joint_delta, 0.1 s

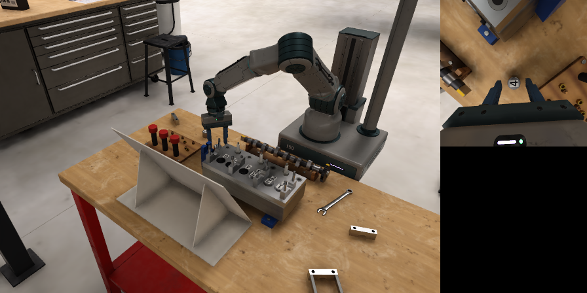R joints -4 47 -66 120 61 61 28, 376 -281 47, 8 12 -99, 82 -57 0, 51. Torso joints 502. Base. Camera 1190 402 783, -63 -52 -58, -64 77 0

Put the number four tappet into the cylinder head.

R509510515504516489492500 B500500500
